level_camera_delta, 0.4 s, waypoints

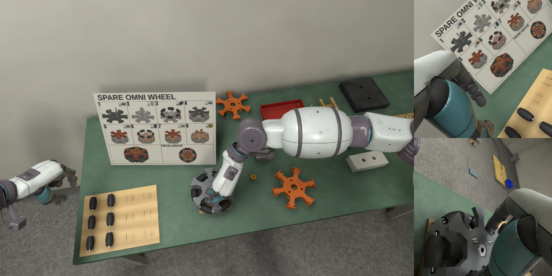R -4 820 288, -41 90 15, -35 -1 -94, 46, tips 22 13 153, 22 104 155, 9 55 79. L -438 699 243, 0 100 1, -32 1 -95, 14, tips 22 -34 153, 23 -82 155, 9 -54 93. Base. Camera 1687, -3 86 51, 100 3 0

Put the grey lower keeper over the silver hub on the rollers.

R500511500500502500485t502516498i501484499m500500500 L500500500500500500501t500500500i500500500m500500500 B500500500
